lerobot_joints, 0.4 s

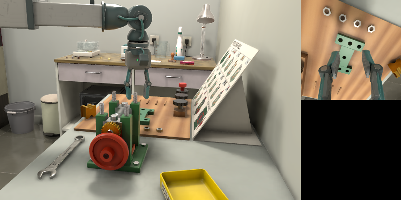R joints -20 89 158 158 0 -89 87, 780 265 108, 0 0 -100, -92 -38 0, 42. Torso joints 653. Base. Camera 931 -569 336, -13 95 -28, 99 14 3
{"j1.pos": -19.9, "j2.pos": 89.5, "j3.pos": 157.9, "j4.pos": 157.8, "j5.pos": 0.1, "j6.pos": -89.3, "j7.pos": 87.4, "grip.pos": 44, "t1.pos": 652.6, "forward.pos": 0.0, "left.pos": 0.0, "turn_left.pos": 0.0}

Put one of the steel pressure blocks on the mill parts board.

{"j1.pos": -13.1, "j2.pos": 94.7, "j3.pos": 145.8, "j4.pos": 145.8, "j5.pos": -0.2, "j6.pos": -94.9, "j7.pos": 42.3, "grip.pos": 34, "t1.pos": 652.6, "forward.pos": 0.0, "left.pos": 0.0, "turn_left.pos": 0.0}
